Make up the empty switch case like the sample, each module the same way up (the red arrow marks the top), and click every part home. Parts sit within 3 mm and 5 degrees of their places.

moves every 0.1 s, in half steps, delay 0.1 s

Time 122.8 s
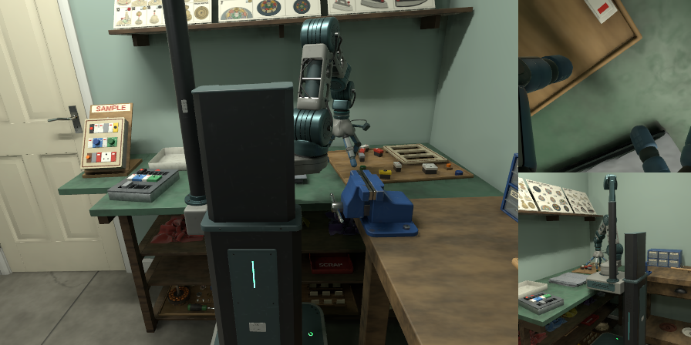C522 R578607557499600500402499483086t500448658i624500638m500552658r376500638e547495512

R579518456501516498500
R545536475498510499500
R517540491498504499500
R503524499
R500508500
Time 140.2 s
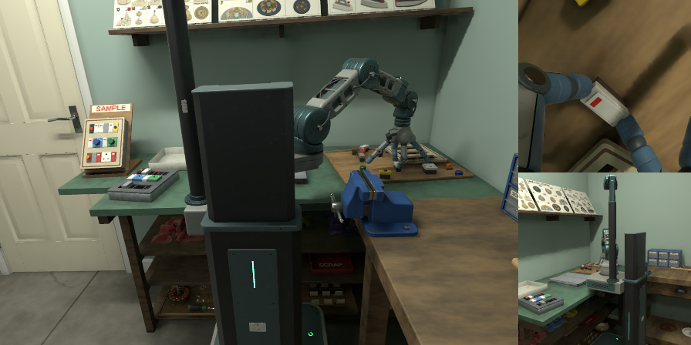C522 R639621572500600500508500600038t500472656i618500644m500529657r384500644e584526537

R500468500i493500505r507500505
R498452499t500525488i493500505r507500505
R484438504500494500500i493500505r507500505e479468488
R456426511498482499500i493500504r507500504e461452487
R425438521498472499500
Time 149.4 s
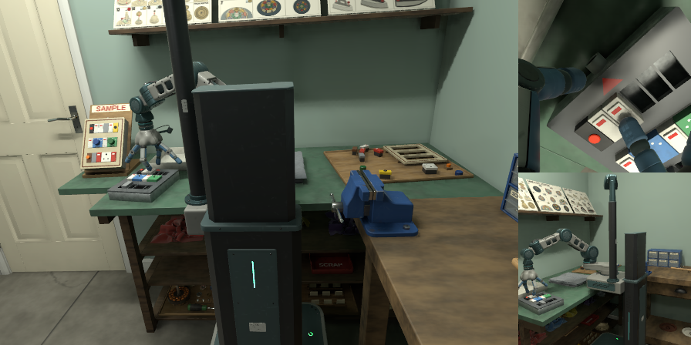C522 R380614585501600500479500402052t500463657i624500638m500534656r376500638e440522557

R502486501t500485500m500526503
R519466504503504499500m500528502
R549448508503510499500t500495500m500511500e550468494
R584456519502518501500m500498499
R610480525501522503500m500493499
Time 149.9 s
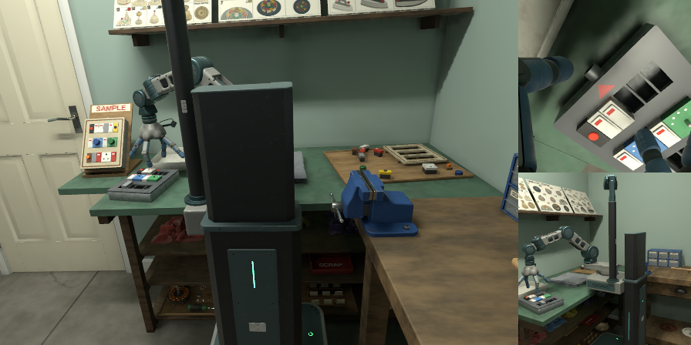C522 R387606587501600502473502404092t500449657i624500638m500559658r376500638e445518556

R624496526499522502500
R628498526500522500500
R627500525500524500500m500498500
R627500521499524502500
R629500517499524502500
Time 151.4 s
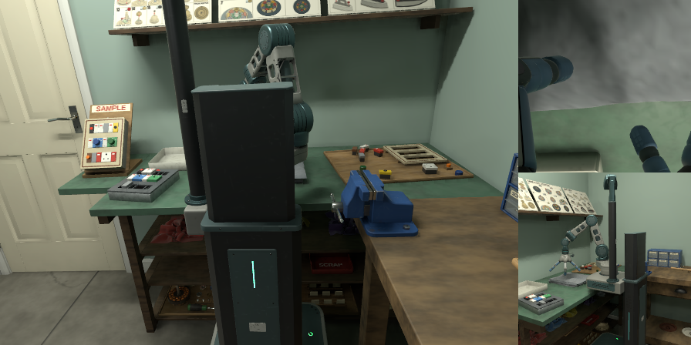C522 R491605594497600506419501441085t500448657i624500638m500552658r376500638e516496540

R626500479500522500500
R626500479502522501500e555500458
R627500477502524501500e552502459
R626500474500524500500
R625500473501524498500
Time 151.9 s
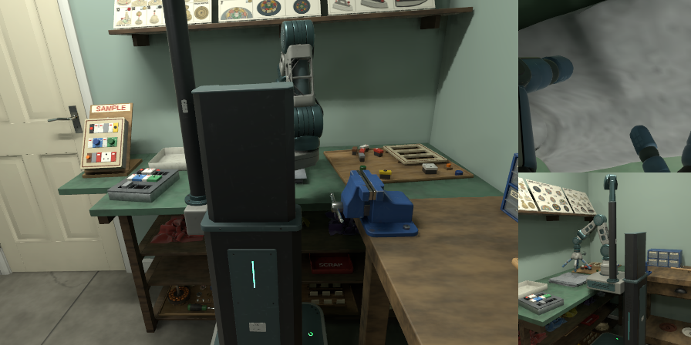C522 R526605588497600507408500460085t500448657i624500638m500552658r376500638e531495529

R624500471503524499500
R626500467503524499500
R624500466502522501500
R622500462502522501500
R622500458503524499500
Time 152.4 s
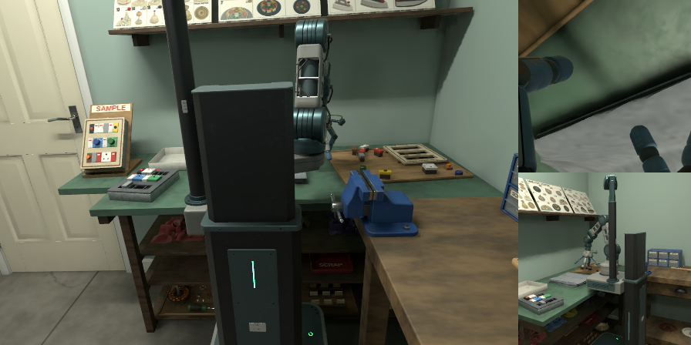C522 R560605580498600509402500481085t500448657i624500638m500552658r376500638e542495521

R620500454503524499500
R619500451503524499500
R616500448501524498500
R616500445501524498500
R615500442503524499500
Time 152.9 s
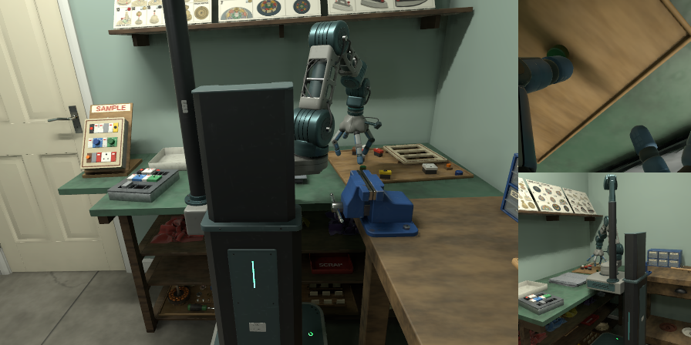C522 R596605566500599512400500505085t500448657i624500638m500552658r376500638e556498515

R611506442503524499500
R604516445501522498500
R580530459502518497500
R543548479502512497500e539526497
R513546494
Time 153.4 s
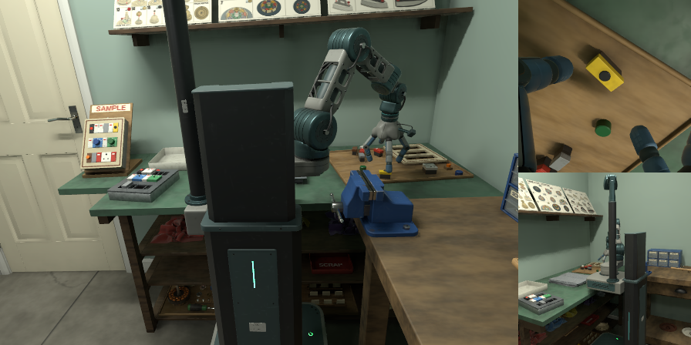C522 R619611553503599513403499523085t500448657i624500638m500552658r376500638e569504512

R500526500
R498508503
R497502501500500500500
hold
R500500500
hold
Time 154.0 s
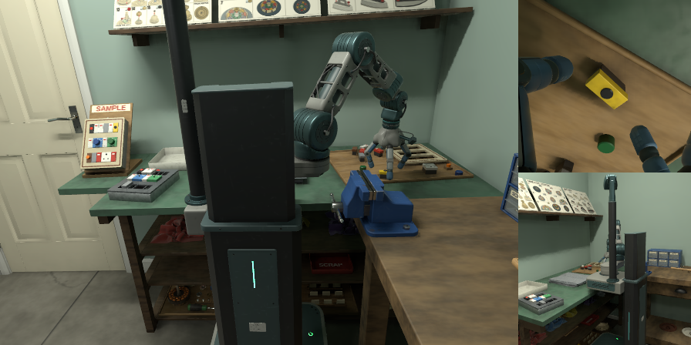C522 R619615553503599513403500523085t500448657i624500638m500552658r376500638e571506512

R500510500t500512500m500488500
R500526500
R499532502t500512500m500488500
R499524502t500512500m500487500
R498512499t500512500m500488500
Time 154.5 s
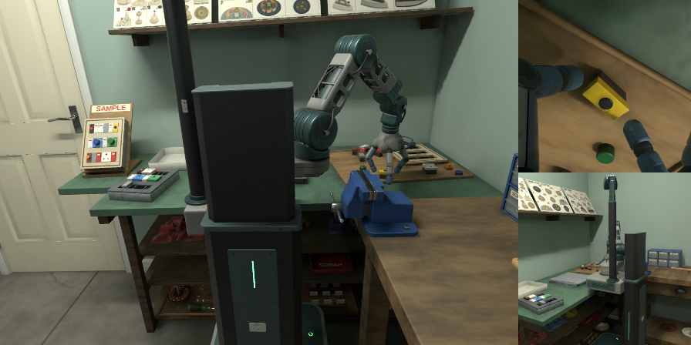C522 R619620554503599513403500523060t500461658i624500638m500540658r376500638e573508514

Rt500503499m500496499
Rt500511495i498500502m500482493r503500503
Rt500506498i499500501m500491497r501500501
Rt500515495i497500503m500478491r504500504
R500500500t500524489i494500505m500465481r507500505
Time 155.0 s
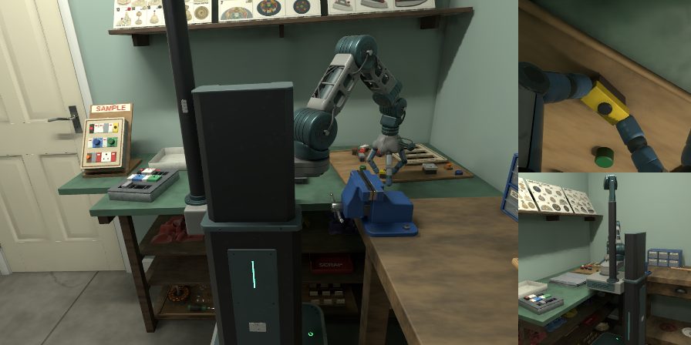C522 R619621553503599513403500523040t500471656i623500639m500530657r378500640e573508514

Rt500526487i493500505m500461477r507500505
R500494500i493500505r507500505
R500482500i493500505r507500505
R500466500i493500505r507500505
R500452500i493500505r507500505
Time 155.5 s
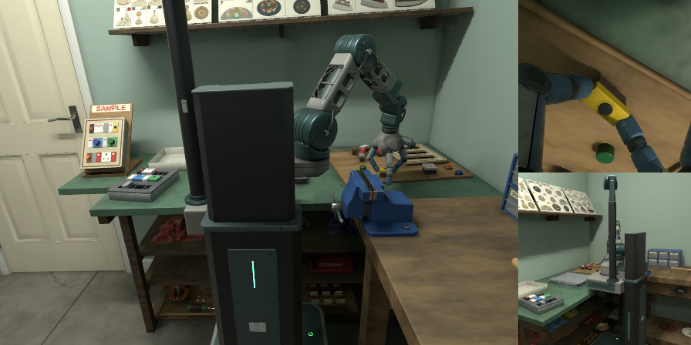C522 R619618553503599513403500523038t500472656i613500646m500529656r388500647e573507513

R486438508500496500500i493500505r507500504
R461428523500490500500i493500504r507500504
R432440541500484500500i492500504r508500504
R408470558500478500500i492500504
R394492566499476502500r505500503
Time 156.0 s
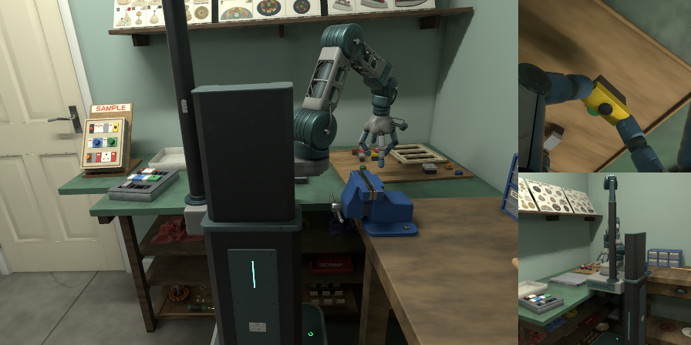C522 R606603561502599514401501512038t500472656i601500653m500529656r399500654e559499512

R389500567499476502500
R387500562499476502500
R387500559500476500500
R384500555500474500500
R382500551499474502500
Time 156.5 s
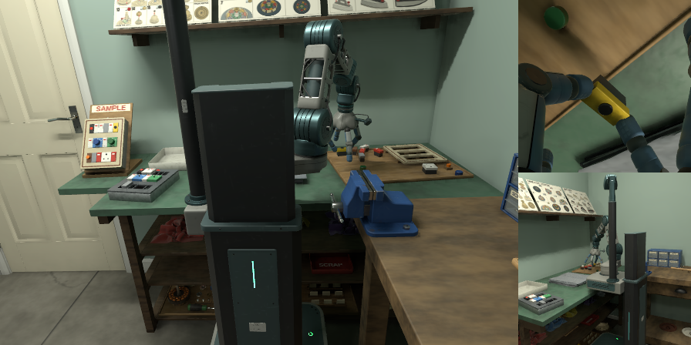C522 R575603578499599514401501489038t500472656i598500655m500529656r402500656e547496518

R380500546499476502500
R379500540502476501500
R377500537502476501500e470498515
R377500532499474502500
R377500528499474502500
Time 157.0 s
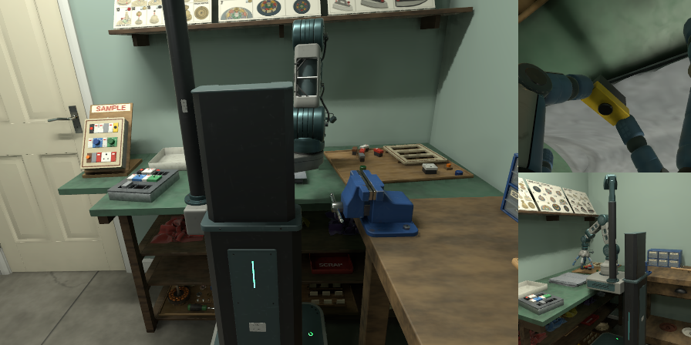C522 R541603588496599513406501467038t500472656i598500655m500529656r402500656e538495523

R374500526500476500500
R372500520500476500500
R373500516501476503500
R374500514501474503500
R374500510500474500500
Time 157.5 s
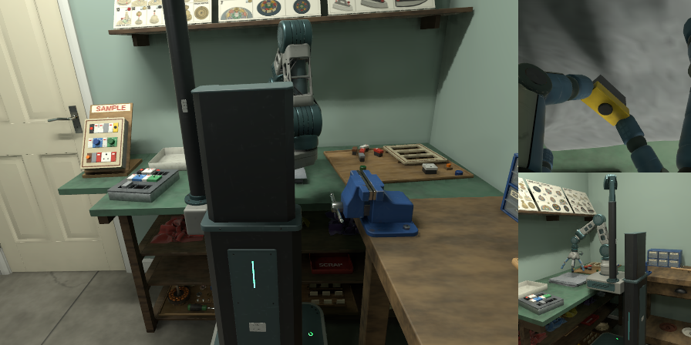C522 R507603594493599512416500446038t500472656i598500655m500529656r402500656e527494531

R371500506500476500500
R372500501499476502500
R373498500499476502500
R373500495500476500500
R372500490502474501500
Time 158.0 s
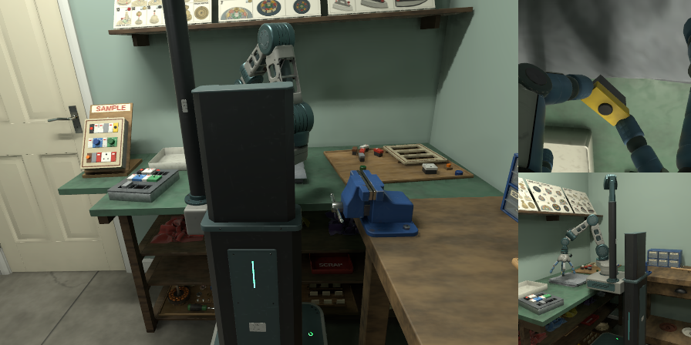C522 R472603594491599509431500428038t500472656i598500655m500529656r402500656e512496540

R374500486501474503500
R374500482499476502500
R374500477500476500500
R375500473502476501500e430520517
R378500468502476501500
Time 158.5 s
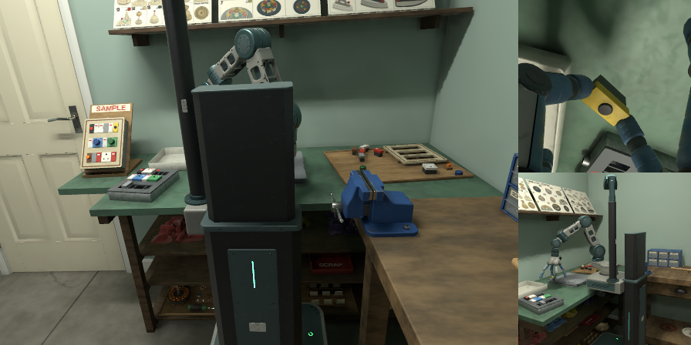C522 R440603589489599507447500415038t500472656i598500655m500529656r402500656e496498546

R380498464501476503500
R377500461499474502500
R380500460500476500500
R386500461502478501500
R406508466501480503500
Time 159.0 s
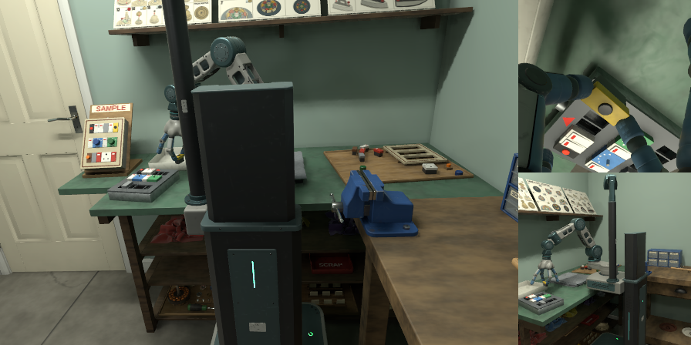C522 R407603579488599504468500405038t500472656i598500655m500529656r402500656e475503549

R439524478499486502500
R469528489499492502500
R489520496
R498508499
hold
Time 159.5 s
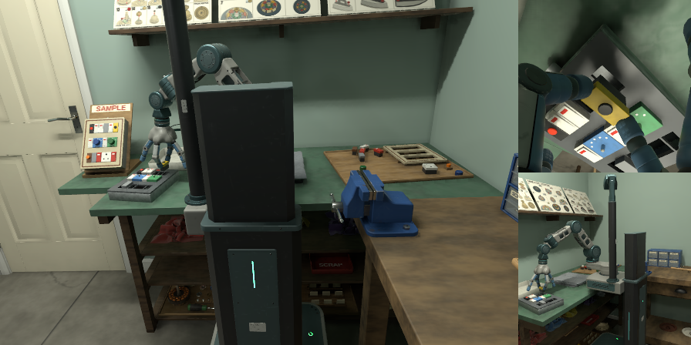C522 R395608574487599503477500403038t500472656i598500655m500529656r402500656e462508549

hold
hold
R500506500499498497500
R499514502499498495500
R497518501
R500518500501500498500
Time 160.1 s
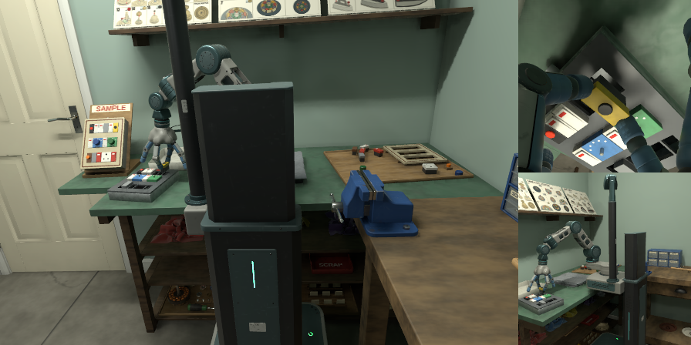C522 R395610574489599502478500402038t500472656i598500655m500529656r402500656e460509550

R502516501
R500516500
R500522500
R502526501
R500516500
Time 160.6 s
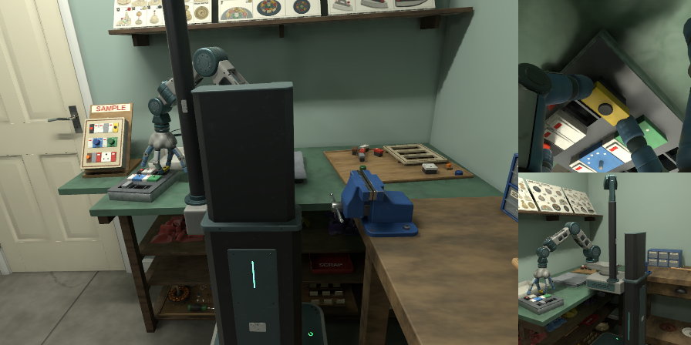C522 R395615574489599503478500402038t500472656i598500655m500529657r402500656e458511551

hold
hold
Rt500513495m500479491
Rt500501500m500501500
Rt500498500m500502500
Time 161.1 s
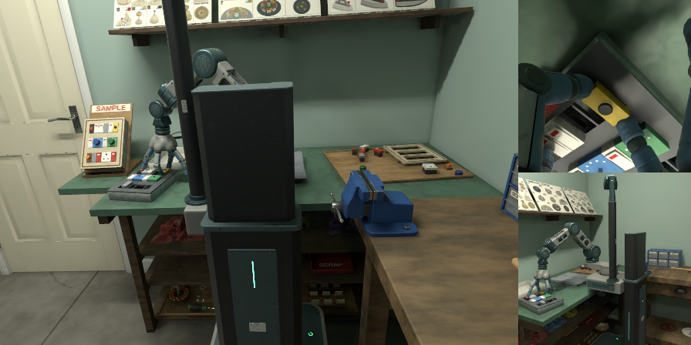C522 R395616574489599502478500402040t500471656i598500655m500530657r402500656e458511551

Rt500496500m500504500
hold
hold
Rm500502500
Rt500499500
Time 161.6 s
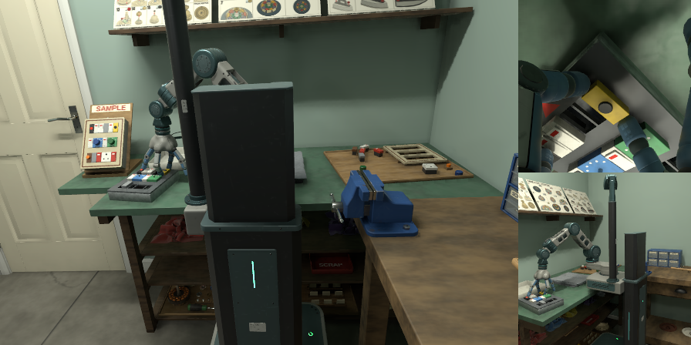C522 R395616574489599503478500402046t500468656i598500655m500533656r402500656e458511551

R502490501m500503501
R501470505
R504464521t500498500i511500494r489500494
R510480543t500497501i515500491r483500490
R512500547i515500491r483500489
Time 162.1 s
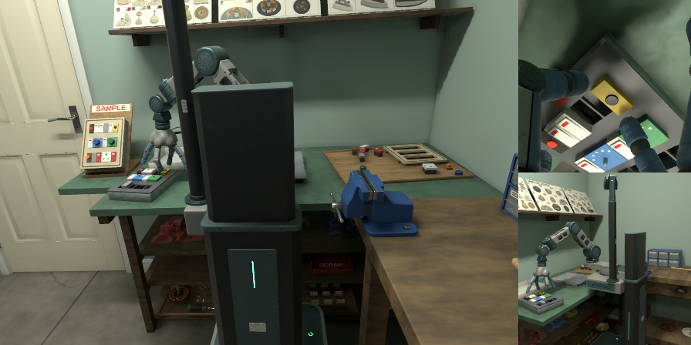C522 R396611579489599503478500402051t500466657i606500651m500535657r393500651e460510552

R506512525t500498501i512500492r486500490
R502516504i509500493m500501500r489500492
R500518500i509500493r493500494
R501520503m500502501
R501518503r498500498
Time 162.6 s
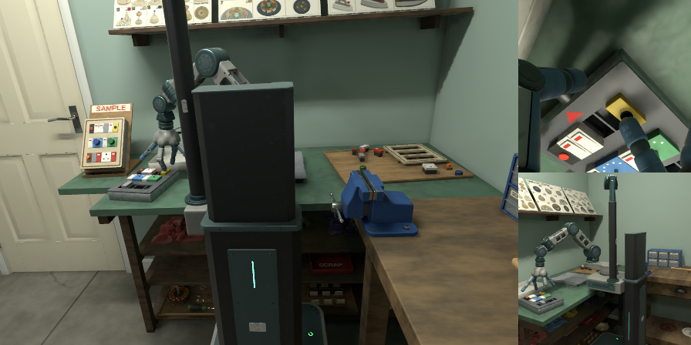C522 R397613582489599502478499402052t500464657i621500640m500535656r378500640e460511554

Rm500503503
hold
Rm500504503
R503506502m500505504
R503486502
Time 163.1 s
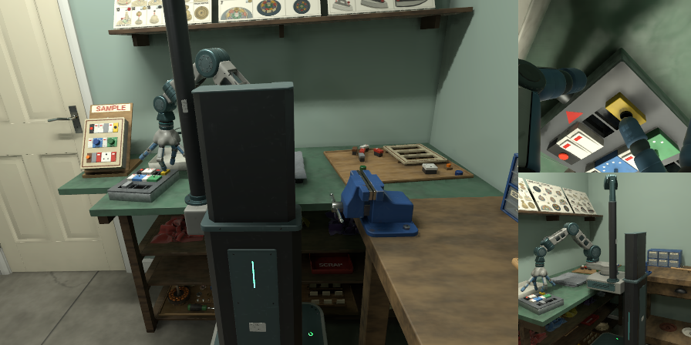C522 R397613582488599501478498402052t500464657i623500639m500534656r377500639e460511555

R525472505504512498500
R559466509503534499500m500501500
R596474514501552498500m500498499
R616488519499562497500m500498498
R624496522498564499500i501500499
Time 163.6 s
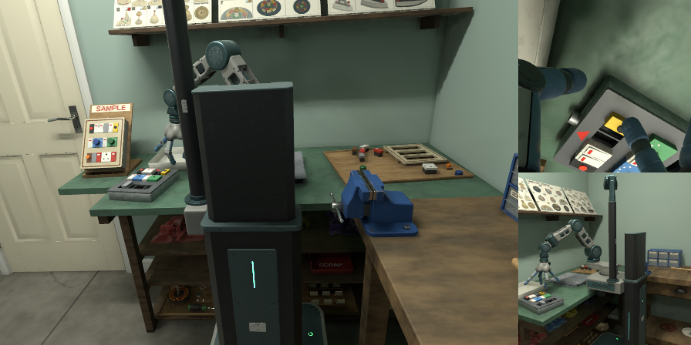C522 R412607585491599505451500413055t500464657i623500639m500538659r377500639e470506552

R627500521498564499500m500499499e582482487
R627500516498564499500e578488485
R628500515498564496500
R627500512497564498500
R628500508498564499500
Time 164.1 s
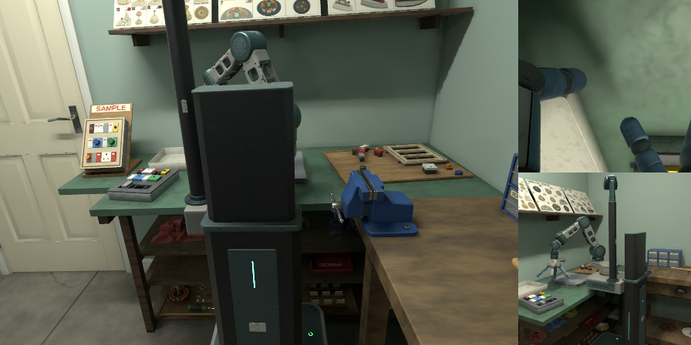C522 R447607590496600508410500457054t500464657i624500638m500537657r377500639e492500548

R628500503498564499500
R627500500498564499500
R628500499497564498500
R629500497497564498500
R629500494498564499500
